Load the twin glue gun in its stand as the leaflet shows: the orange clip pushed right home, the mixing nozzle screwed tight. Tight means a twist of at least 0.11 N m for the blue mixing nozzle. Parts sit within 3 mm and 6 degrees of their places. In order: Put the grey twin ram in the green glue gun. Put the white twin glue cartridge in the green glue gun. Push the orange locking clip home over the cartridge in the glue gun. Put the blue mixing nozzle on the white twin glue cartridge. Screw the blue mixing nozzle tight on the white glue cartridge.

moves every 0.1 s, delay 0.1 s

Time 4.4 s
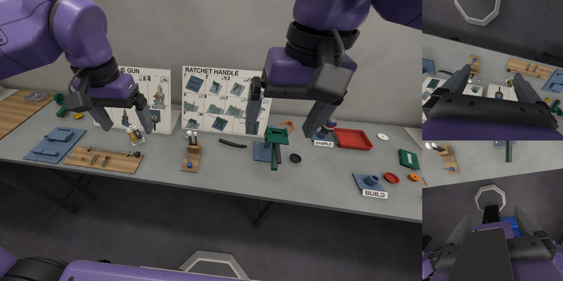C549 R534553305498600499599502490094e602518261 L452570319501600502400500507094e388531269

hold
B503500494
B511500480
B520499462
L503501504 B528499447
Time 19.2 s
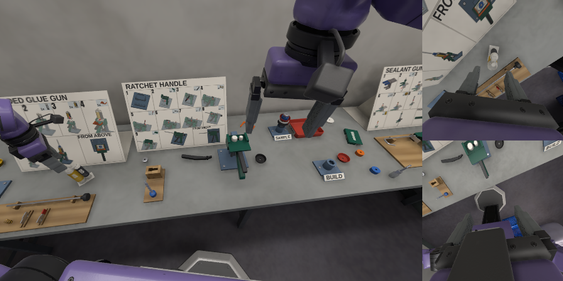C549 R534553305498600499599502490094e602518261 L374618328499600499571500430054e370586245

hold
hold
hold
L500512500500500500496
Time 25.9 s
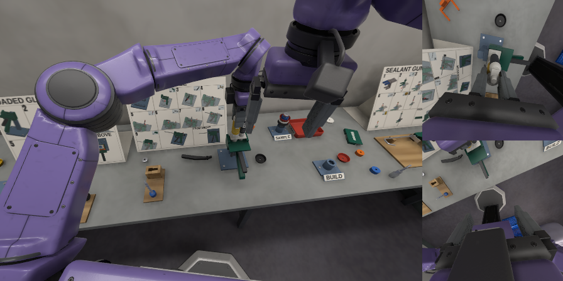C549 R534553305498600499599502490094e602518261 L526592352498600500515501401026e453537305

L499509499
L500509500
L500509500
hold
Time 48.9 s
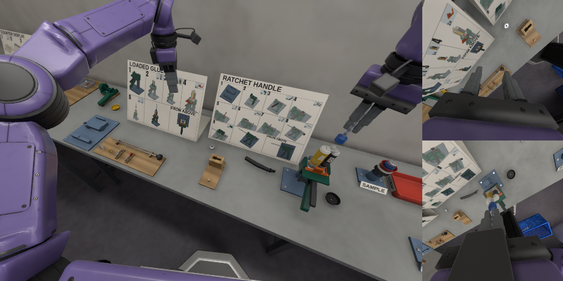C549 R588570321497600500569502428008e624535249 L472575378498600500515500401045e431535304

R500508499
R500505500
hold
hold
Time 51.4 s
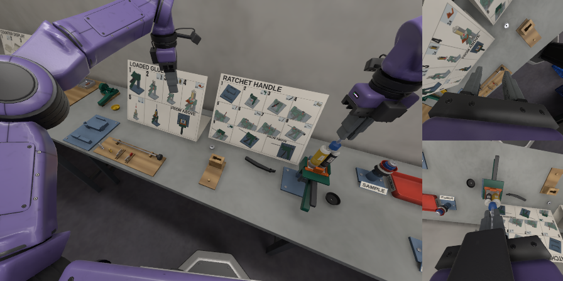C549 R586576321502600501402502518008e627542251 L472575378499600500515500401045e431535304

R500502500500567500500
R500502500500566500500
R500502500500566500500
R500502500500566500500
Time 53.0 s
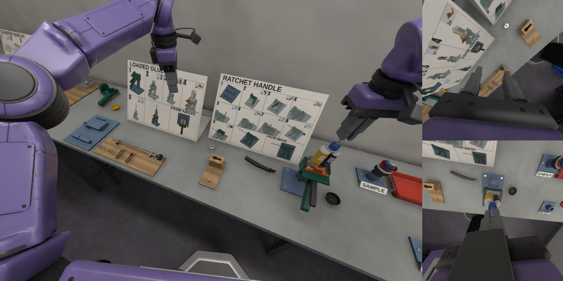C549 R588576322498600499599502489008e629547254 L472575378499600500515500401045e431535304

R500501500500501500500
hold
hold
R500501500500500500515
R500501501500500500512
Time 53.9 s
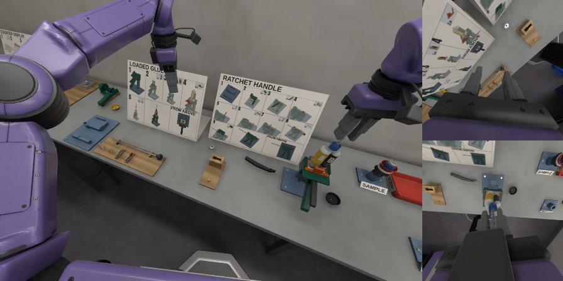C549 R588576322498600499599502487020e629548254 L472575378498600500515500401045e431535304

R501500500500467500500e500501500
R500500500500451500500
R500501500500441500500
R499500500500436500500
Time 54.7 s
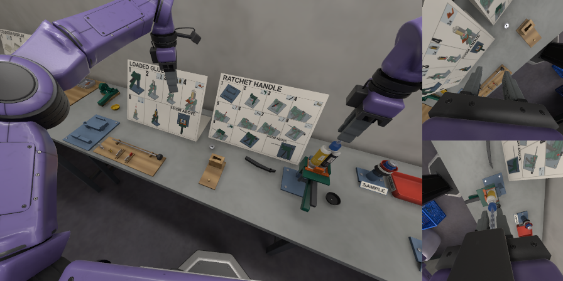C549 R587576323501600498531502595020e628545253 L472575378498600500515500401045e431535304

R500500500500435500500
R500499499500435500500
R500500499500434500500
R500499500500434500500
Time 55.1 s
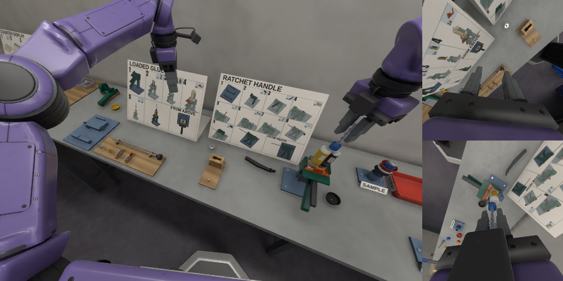C549 R586576322502600499460502592020e628544252 L472575378498600500515500401045e431535304

R500500500501434500500
R500500500500434500500
R500500499500434500500
R500500500500435500500
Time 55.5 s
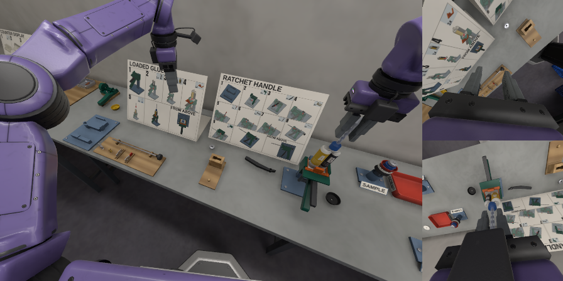C549 R586576322502600501405502532020e627542251 L472575378498600500515500401045e431535304

R499500500500435500500
R500500500500435500500
R500500500500434500500
R500500500500434500500
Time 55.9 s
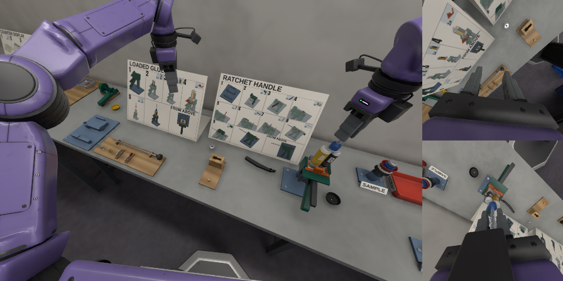C549 R586576321501600502418502443020e627540250 L472575378498600500515500401045e431535304

R500500500500434500500e500500500
R500500500500434500500
R500500500500435500500
R500500500500435500500
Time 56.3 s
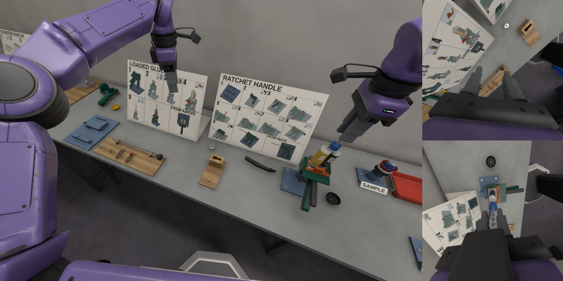C549 R587576321499600502488502401020e626539250 L472575378498600500515500401045e431535304

R500500500500436500500
R500500500500441500500
R500500500499450500500
R500500500499468500500
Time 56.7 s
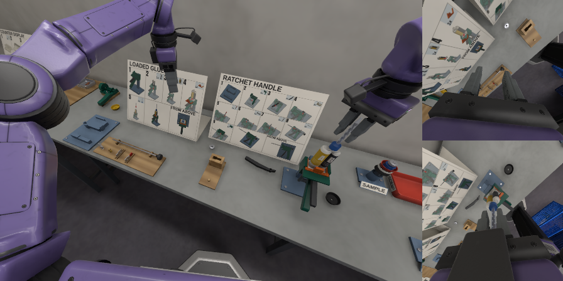C549 R588576321498600501553502415020e626539249 L472575378498600500515500401045e431535304

R500500500500485500500
hold
R500500500500500500480
hold
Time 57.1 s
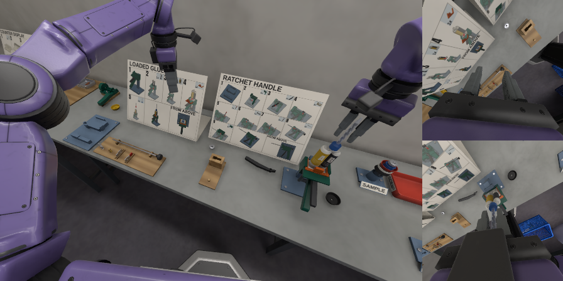C549 R588576321498600501569502428018e626538249 L472575378498600500515500401045e431535304

hold
hold
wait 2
R500499500500516500500
R499499500500534500500
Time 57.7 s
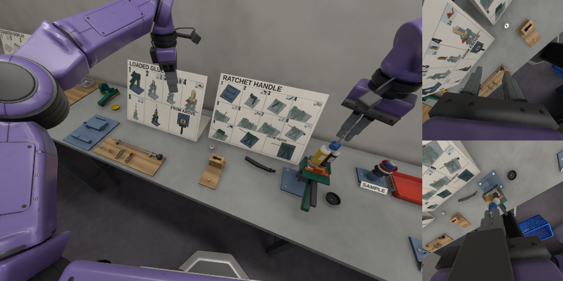C549 R588576322498600500569501427008e626538250 L472575378498600500515500401045e431535304

R499499500501551500500
R499500500501559500500
R500500500501564501500
R500500500501566501500
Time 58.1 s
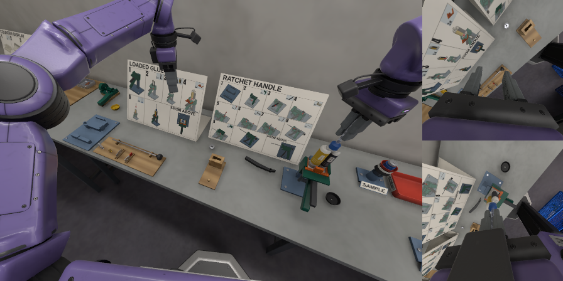C549 R588576321499600501521501402008e626538250 L472575378498600500515500401045e431535304

R499499500501566501500
R499499500500565500500
R499500500500565500500
R500500499501566501500
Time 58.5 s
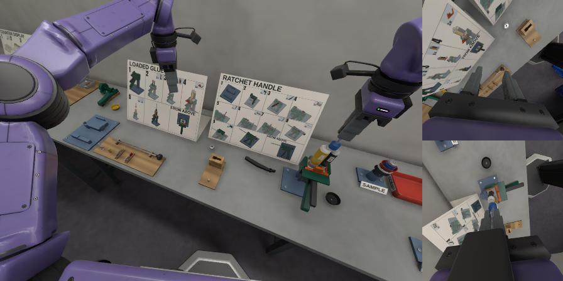C549 R587576321500600502442502418008e626539250 L472575378498600500515500401045e431535304

R500500499501566500500e504508502
R500500500501566500500
R500500501500566500500
R500500501500566500500
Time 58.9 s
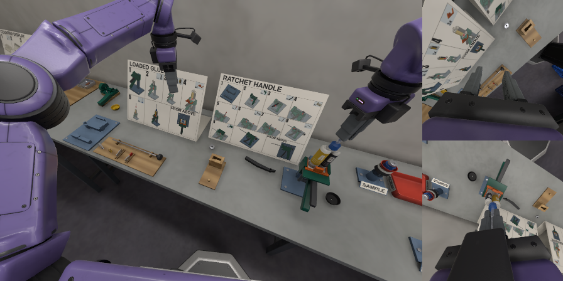C549 R586577321502600502401502488008e627542251 L472575378498600500515500401045e431535304

R500500500500566500500
R500500500501565500500
R500500500501565500500
R500500500500566500500
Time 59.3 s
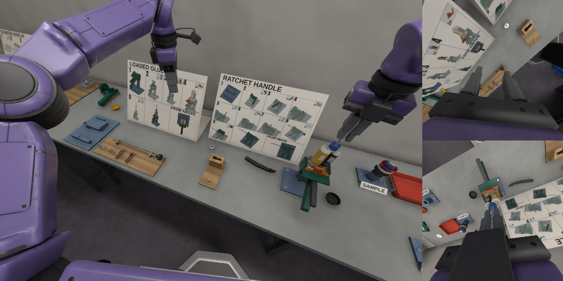C549 R586577322502600500425502566008e628543252 L472575378499600500515500401045e431535304

R499500500500566500500
R499500500500566499500
R500500500500565499500
R500500500500566500500
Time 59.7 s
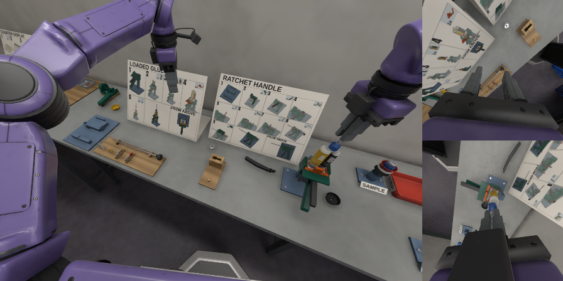C549 R586577323501600498498502600008e628545252 L472575378498600500515500401045e431535304

R500500500500566500500
R500500500500566500500
R500500500500565500500
R500500500500564500500
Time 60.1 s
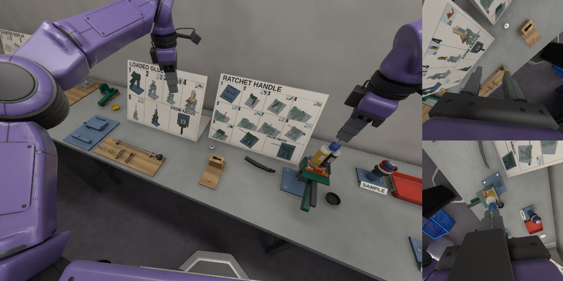C549 R587577323500600498579502561008e629546253 L472575378498600500515500401045e431535304

R500500500500559500500
R500500500500550500518e502508504
R500500500500532500500
R500500500500515500500
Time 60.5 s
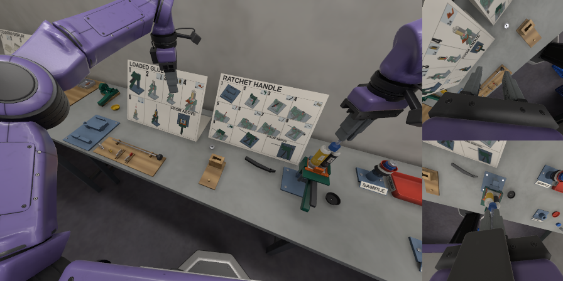C549 R588577322498600499600502501019e629548254 L472575378498600500515500401045e431535304

hold
hold
hold
R499501499497488500500
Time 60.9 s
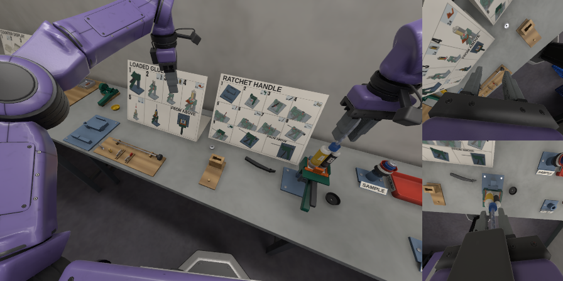C549 R588577322498600499599502487026e629549255 L472576378498600500515500401045e431535304

R498503498495475500503
R497504498492463500500
R497505498491458498500
R498505498490455497500
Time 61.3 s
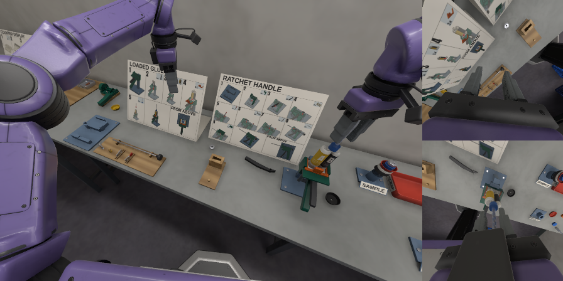C549 R587578322500600492598502519029e628547256 L472575378498600500515500401045e431535304

R499505498491453495504
R499504499492453494500
R499504500493453493500
R499505501494451491500
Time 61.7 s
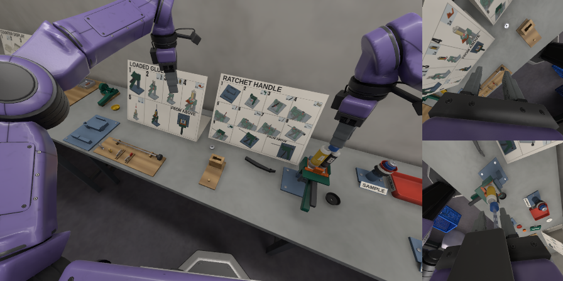C549 R586580322514598484571501571033e624541259 L472575378498600500515500401045e431535304

R499507502495451490503
R500511502496458491500
R500514502498469493500
R500516501499483496500
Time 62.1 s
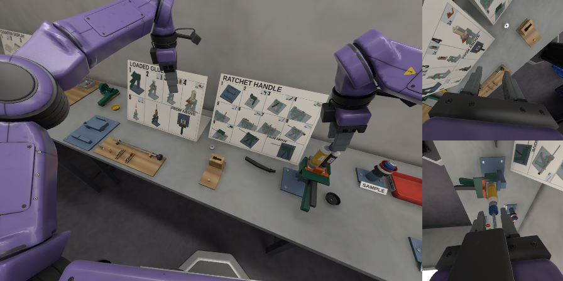C549 R585584323534594493517501599036e621536260 L472575378499600500515500401045e431535304

R500514501500493499500
R500509500
R500504500500500500464
hold
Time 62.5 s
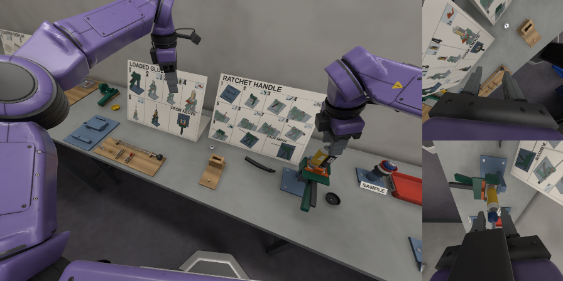C549 R585588323535593495511501599022e622538260 L472576378498600500515500401045e431535304

hold
R500500500
R500500500500502500500
R500500501500514500500
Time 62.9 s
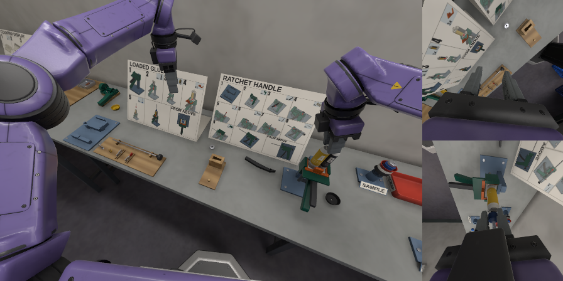C549 R585588323535593495511501599022e622538260 L472575378498600500515500401045e431535304

R500499502500528500500
R500499503500537500500
R500499503500539500500
R501500502501540500500
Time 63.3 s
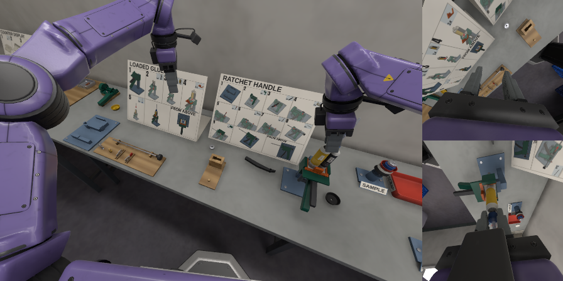C549 R586588324530593481549502587022e619538264 L472576378498600500515500401045e431535304

R501499501501540500500
R501499501501540500500
R501499501500538500500
R501499501500533500500
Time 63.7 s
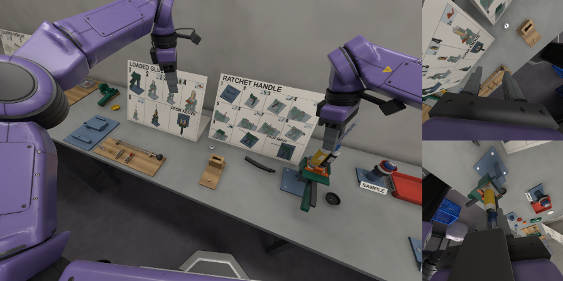C549 R587588324519593470582501557022e619539267 L472575378498600500515500401045e431535304

R500499500500528500500
R500499500500524500500
R500499500500522500500
R500499500500522500500
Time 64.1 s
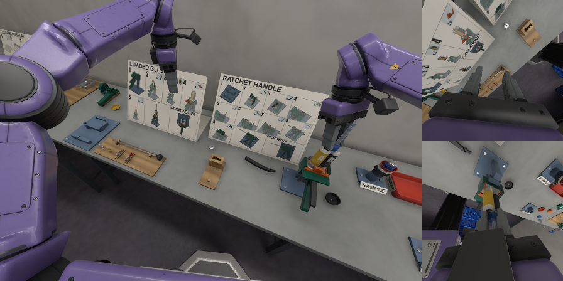C549 R587588324507593465598501521022e620543267 L472575378498600500515500401045e431535304

R500499500500522500500
R501499500500523500500
R501499500500523501500
R501499500500523500500
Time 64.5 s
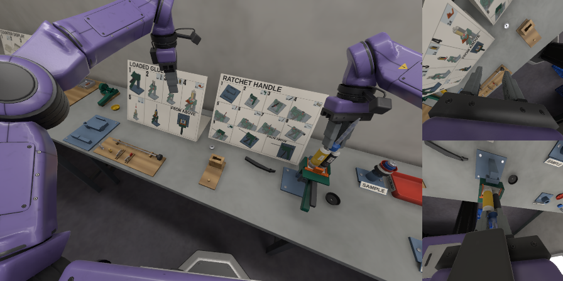C549 R588588324498593464600501497022e622545267 L472575378498600500515500401045e431535304

R501499500500521500500
R500499500500515500500
hold
hold
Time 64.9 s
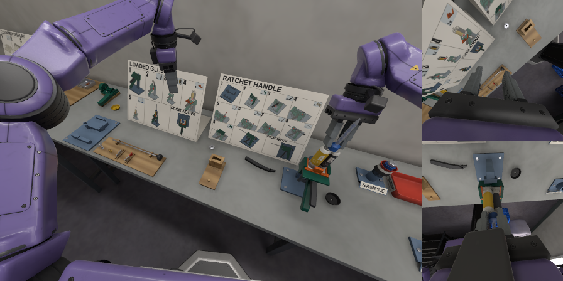C549 R588588323489593466597501474022e624549265 L472575378498600500515500401045e431535304

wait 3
R499498499
hold
hold
R499498499500501500518
hold
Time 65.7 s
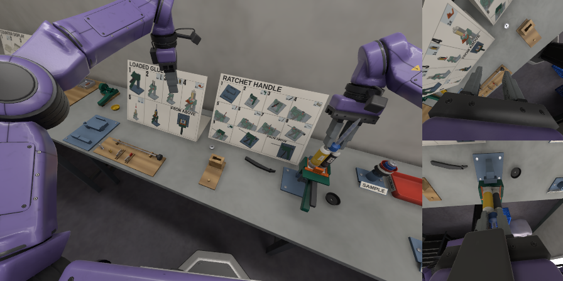C549 R588588323490594466596501474022e624549265 L472576378498600500515500401045e431535304

hold
hold
R500493500500500500505
R501479500
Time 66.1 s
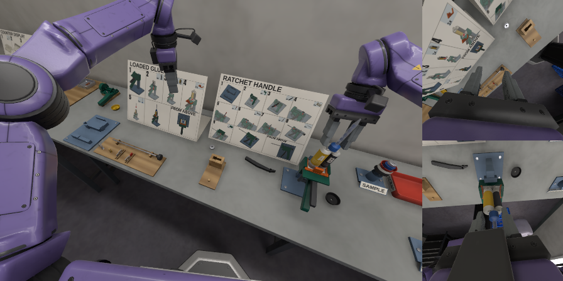C549 R588588323489594466596501473045e625549265 L472575378499600500515500401045e431535304

R500462499504500499507
R499448498511500497500
R499440496517500495507
R499437493519500495500
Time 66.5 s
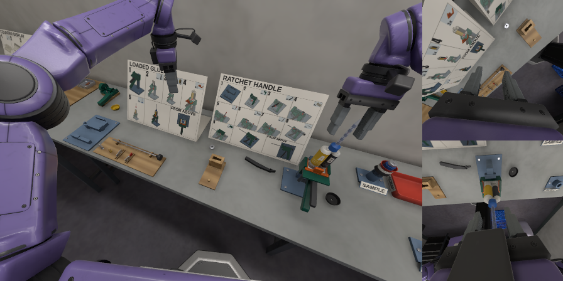C549 R588570323492597477596502473059e623541261 L472576378498600500515500401045e431535304

R496443483518500495500
R491455467514500496500
R488470457510500497500
R489481458506500498500
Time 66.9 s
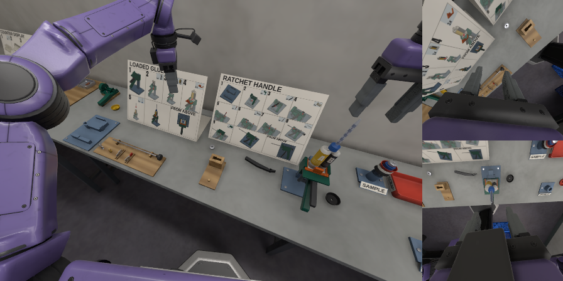C549 R586554315497600495596502473059e624537254 L472576378499600500515500401045e431535304

R493490469503500499504
R496496484500500500500
R498500495499500500497
hold
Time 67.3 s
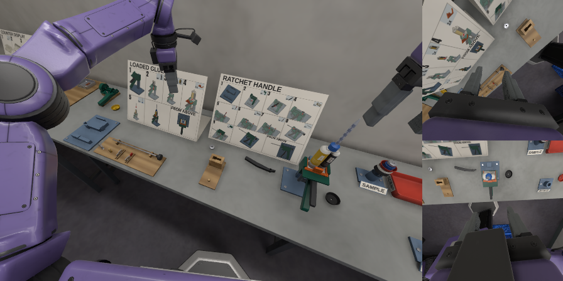C549 R584550305498600500596502474060e626537247 L472575378498600500515500401045e431535304

hold
hold
hold
hold
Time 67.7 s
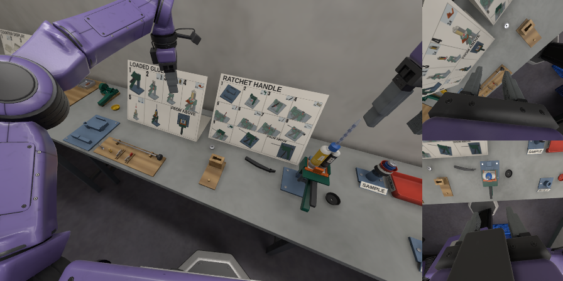C549 R584550305498600499596502474060e626537247 L472575378498600500515500401045e431535304

hold
hold
R500500500
R501500500
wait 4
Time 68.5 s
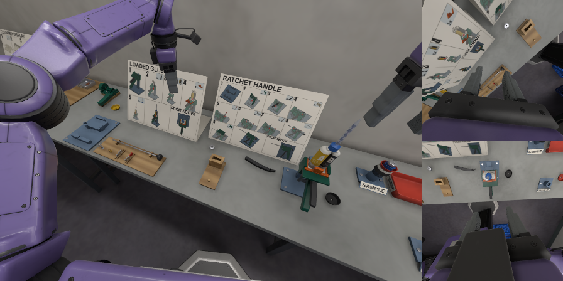C549 R584550305498600499596502474060e626537247 L472575378498600500515500401045e431535304

hold
hold
hold
hold
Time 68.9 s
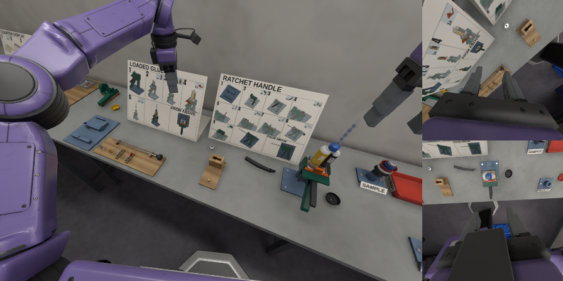C549 R584550305498600499596502474060e626537247 L472575378498600500515500401045e431535304

hold
